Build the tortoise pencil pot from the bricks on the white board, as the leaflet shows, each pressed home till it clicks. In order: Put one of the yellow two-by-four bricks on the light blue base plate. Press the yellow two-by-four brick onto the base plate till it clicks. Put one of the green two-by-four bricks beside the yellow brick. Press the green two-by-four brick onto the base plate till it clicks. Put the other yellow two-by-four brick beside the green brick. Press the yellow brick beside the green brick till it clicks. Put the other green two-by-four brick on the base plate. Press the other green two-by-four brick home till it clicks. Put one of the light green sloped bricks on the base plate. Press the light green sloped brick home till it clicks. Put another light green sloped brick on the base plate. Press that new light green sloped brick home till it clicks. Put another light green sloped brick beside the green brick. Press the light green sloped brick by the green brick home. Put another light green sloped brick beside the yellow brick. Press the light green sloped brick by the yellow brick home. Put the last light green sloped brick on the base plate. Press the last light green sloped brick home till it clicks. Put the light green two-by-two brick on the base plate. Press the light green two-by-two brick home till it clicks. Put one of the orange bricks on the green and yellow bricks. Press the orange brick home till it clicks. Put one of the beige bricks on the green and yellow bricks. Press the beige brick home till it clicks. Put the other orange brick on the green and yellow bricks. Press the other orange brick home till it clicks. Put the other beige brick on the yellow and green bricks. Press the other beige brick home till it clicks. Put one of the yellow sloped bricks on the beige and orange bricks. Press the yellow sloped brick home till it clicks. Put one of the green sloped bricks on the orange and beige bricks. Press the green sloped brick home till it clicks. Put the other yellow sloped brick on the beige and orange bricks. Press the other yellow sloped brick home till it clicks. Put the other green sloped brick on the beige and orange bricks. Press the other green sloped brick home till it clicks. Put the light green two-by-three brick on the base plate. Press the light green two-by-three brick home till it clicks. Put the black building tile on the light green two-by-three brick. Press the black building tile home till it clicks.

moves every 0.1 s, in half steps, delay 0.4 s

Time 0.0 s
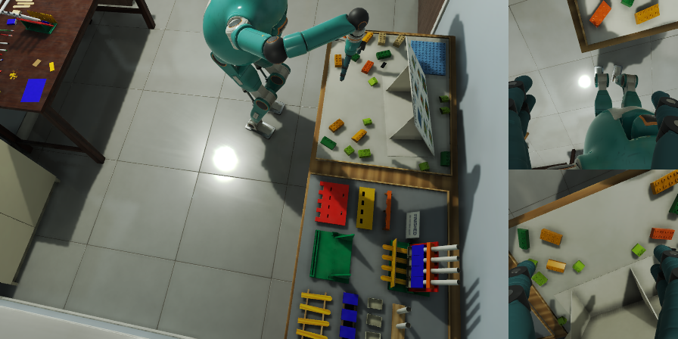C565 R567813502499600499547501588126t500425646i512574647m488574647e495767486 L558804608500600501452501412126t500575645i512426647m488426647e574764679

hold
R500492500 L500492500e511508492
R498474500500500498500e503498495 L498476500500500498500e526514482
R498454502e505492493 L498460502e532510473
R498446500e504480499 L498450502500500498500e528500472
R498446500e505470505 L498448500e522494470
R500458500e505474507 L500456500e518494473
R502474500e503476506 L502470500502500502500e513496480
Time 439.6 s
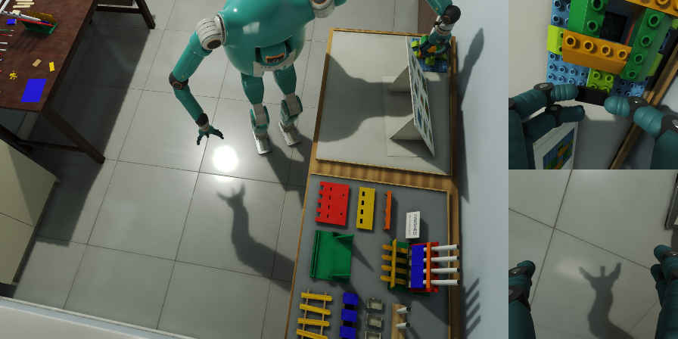C565 R386990524499600500596501528126t500425646i512574647m488574647e375859535 L670863545499600500600501503021t500520630i512478631m488485629e618771590

L500502500500502500500
L500504500503508504500t500497498m500499500
L500506500507512507500t500497499
L500510500509514507500
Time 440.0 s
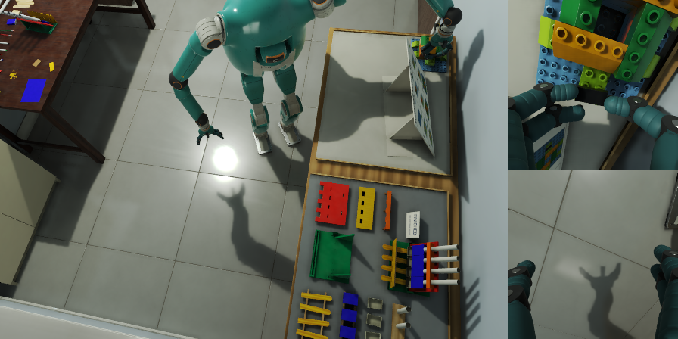C565 R386990524499600500596501528126t500425646i512574647m488574647e375859535 L672864544500600500600500507021t500520630i512477631m488484629e619772587

L500514498507514505500
L500510500505510503500t500496498i500507497
L500504500
L500500500500500500500
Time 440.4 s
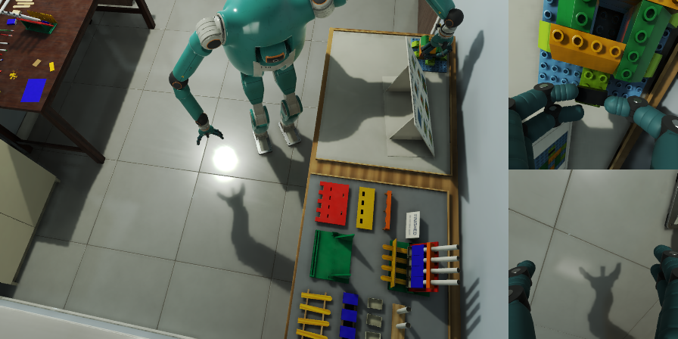C565 R386990524499600500596501528126t500425646i512574647m488574647e375859535 L672865544497600503600503501022t500520630i512478631m488483629e620773585

Lt500495498
Lm500501500
L500502500506498497500
L500502500509498493500
L500504498507500493500
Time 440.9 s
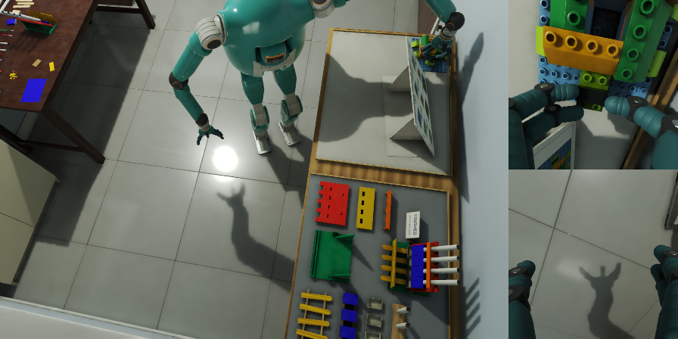C565 R386990524499600500596501528126t500425646i512574647m488574647e375859535 L671866544495600506600505495022t500520630i512478631m488483629e621774582

L500504500504500497500
L500506500
L500506500t500496498m500499500
L500506500i500506497
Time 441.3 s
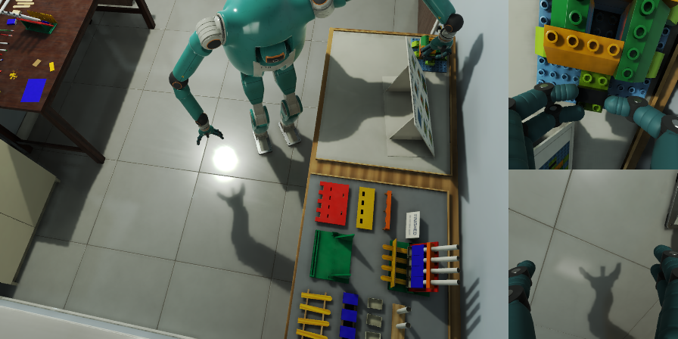C565 R386990524499600500596501528126t500425646i512574647m488574647e375859535 L672867544498600510600502496022t500520630i512478631m488484629e621774581

hold
Li500507497
Lt500495497i500508497m500501499
Lt500496498i500507498
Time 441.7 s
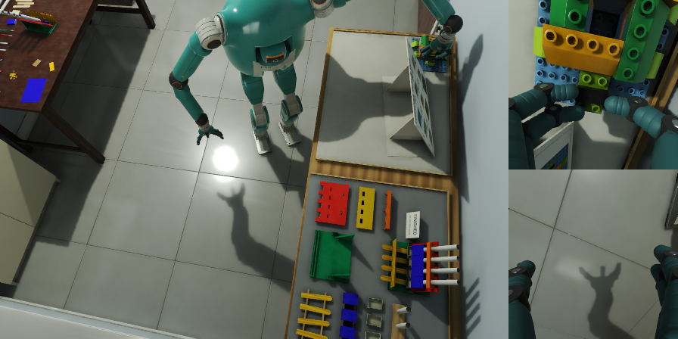C565 R386990524499600500596501528126t500425646i512574647m488574647e375859535 L672867544499599511600502496022t500520630i512478631m488484629e621775581

L500506500t500499499i500502499m500501500
Lt500501500i500499500m500499501
Lt500502500i500498500m500497501
L500502500t500504500i500496500m500495500
L500498500t500505500i500495500m500494500
L498494500t500506500m500490501
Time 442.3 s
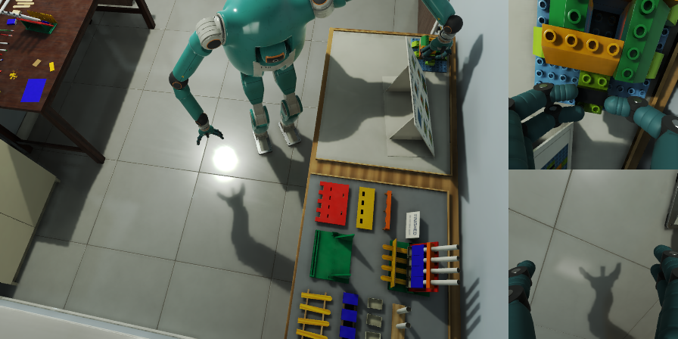C565 R386990524499600500596501528126t500425646i512574647m488574647e375859535 L672868544499599511600502496022t500520629i512477631m488484629e621775581

L498484500i500499500
L500472500m500495501
L502464500i500501500
L500464500
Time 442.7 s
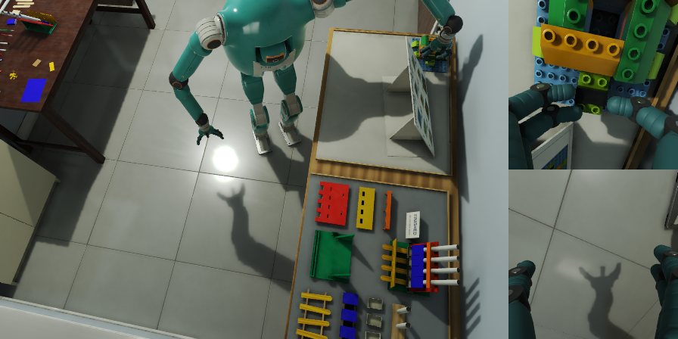C565 R386990524499600500596501528126t500425646i512574647m488574647e375859535 L672868544499599511600502496029t500523629i512474630m488481629e621775581

L500478500
L500492500
hold
hold
